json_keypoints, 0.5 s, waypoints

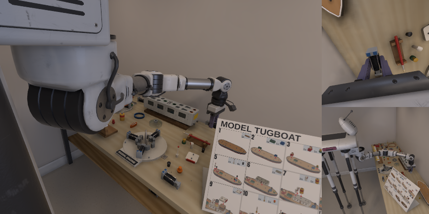R 887 -74 92, 0 -1 -100, -99 15 0, 27. Base. Camera 121 -256 501, 75 52 -41, 60 -80 8
{"arm": {"points": [886.9, -71.8, 211.9, 910.4, -77.0, 92.0, 864.1, -70.2, 91.8]}, "base": [0.0, 0.0, 0.000]}

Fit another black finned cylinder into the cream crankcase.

{"arm": {"points": [796.6, -28.4, 234.4, 815.7, -32.4, 114.5, 778.4, -25.9, 114.3]}}
